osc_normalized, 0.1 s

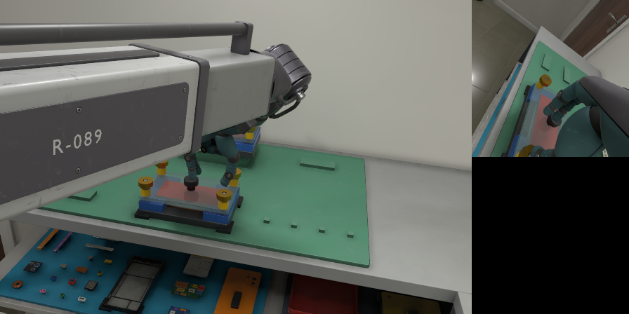R 589 -255 116, 1 -1 -100, 48 88 -1, 44, tips 15 18 122, 24 77 123, 6 77 123, -9 31 78, -18 32 70. Base. Camera -125 -247 536, 88 -6 -47, -4 -100 5

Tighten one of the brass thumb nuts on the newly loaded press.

[-0.009, -0.032, -0.012, 0.000, -0.006, 0.217, 0.06, 0.000, 0.000, 0.000, 0.000, 0.000, 0.000, 0.000, 0.000, 0.000, 0.000, 0.000, 0.000, 0.000, 0.000, 0.000, 0.000, 0.000, 0.000]
